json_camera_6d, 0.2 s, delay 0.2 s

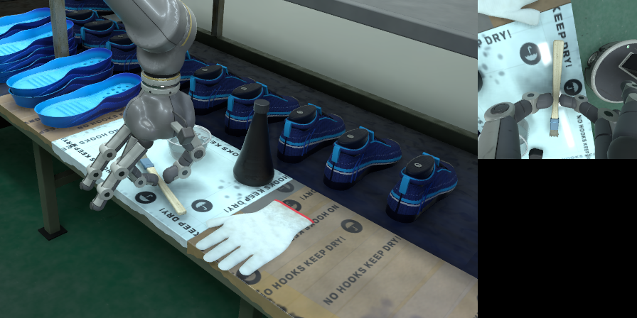R -138 39 896, -9 85 52, -87 19 -46, 8, tips 0 -19 158, 30 116 163, 0 12 160, -30 116 163. Camera 1325, 9 -85 -52
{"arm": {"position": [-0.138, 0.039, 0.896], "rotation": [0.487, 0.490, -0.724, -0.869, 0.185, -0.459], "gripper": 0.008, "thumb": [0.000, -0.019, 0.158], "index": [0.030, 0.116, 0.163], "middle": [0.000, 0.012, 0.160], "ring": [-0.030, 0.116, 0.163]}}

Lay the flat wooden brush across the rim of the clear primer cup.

{"arm": {"position": [-0.131, -0.012, 0.902], "rotation": [0.486, 0.490, -0.724, -0.869, 0.184, -0.459], "gripper": 0.000, "thumb": [0.000, -0.012, 0.155], "index": [0.030, 0.103, 0.172], "middle": [0.000, 0.004, 0.155], "ring": [-0.030, 0.103, 0.172]}}
